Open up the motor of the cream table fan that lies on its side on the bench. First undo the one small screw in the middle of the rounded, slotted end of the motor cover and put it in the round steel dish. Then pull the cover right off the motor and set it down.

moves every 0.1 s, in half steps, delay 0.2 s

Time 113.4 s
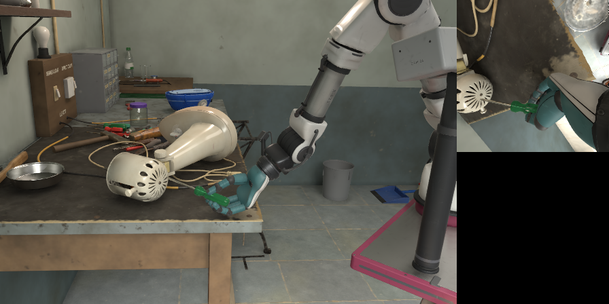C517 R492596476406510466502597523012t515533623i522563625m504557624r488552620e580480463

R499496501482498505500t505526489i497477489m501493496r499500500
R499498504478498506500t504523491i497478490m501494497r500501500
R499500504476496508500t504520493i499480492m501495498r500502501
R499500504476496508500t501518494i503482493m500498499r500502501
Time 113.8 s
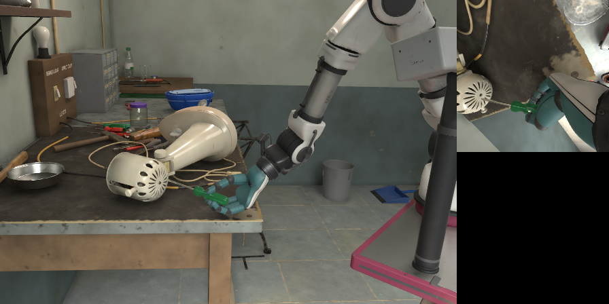C517 R491596476406505465499599515012t516533623i517563625m504557624r488552620e579481466

R499498504480498506500t501517495i499480492
R500498500487498505500t501517495
Rt502517495i499482493
Rm500498499
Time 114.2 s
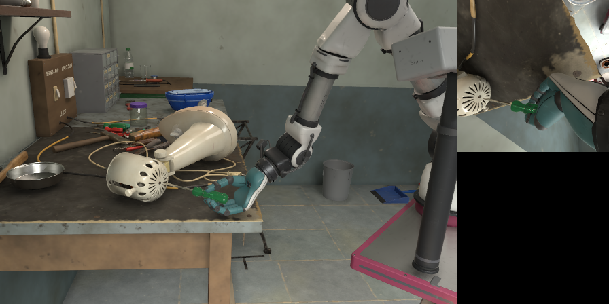C517 R491596477407495464495600499013t516531624i520562625m504556624r488554621e574483472

Ri500484494
hold
Rt503516495m501499500
R501496501
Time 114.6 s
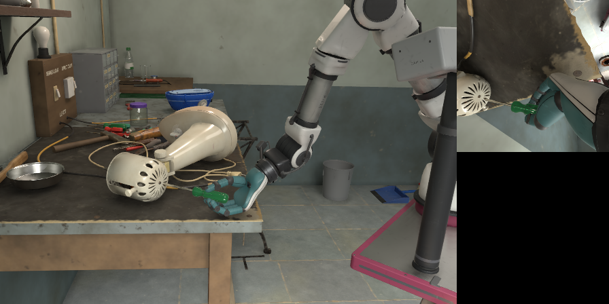C517 R491596477407494463494600498013t515531624i520562625m504556624r488554621e573484473

R502496507
R503498511m500498499
R502498510
R502498507
